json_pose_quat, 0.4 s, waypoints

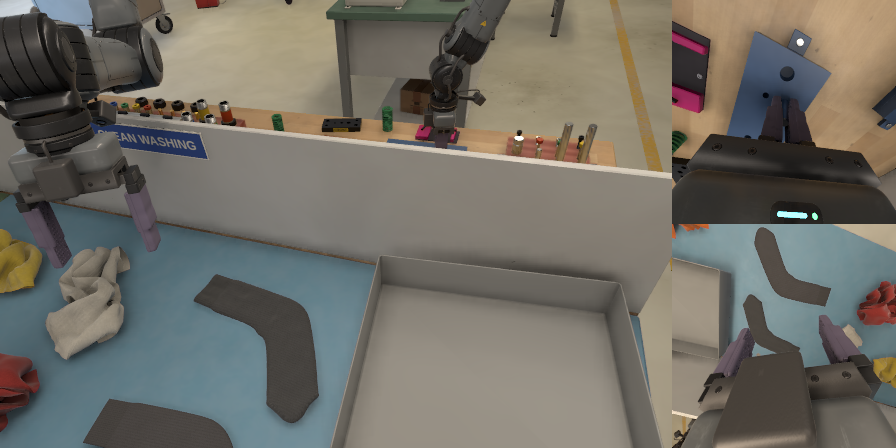R 598 -220 384, 24 0 -97, 0 -100 0, 94. L 44 387 53, 0 0 -100, 97 -24 0, 11. Base. Camera 1017 15 727, -75 6 -66, 16 98 -9
{"right": {"position": [0.598, -0.220, 0.384], "rotation": [0.001, -0.992, 0.000, -0.123], "gripper": 0.094}, "left": {"position": [0.044, 0.387, 0.053], "rotation": [0.001, -0.787, -0.616, -0.001], "gripper": 0.011}, "base": [0.000, 0.000, 0.000]}

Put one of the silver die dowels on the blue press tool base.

{"right": {"position": [0.598, -0.221, 0.385], "rotation": [0.000, -0.992, 0.000, -0.122]}, "left": {"rotation": [0.002, -0.788, -0.616, -0.002], "gripper": 0.026}}
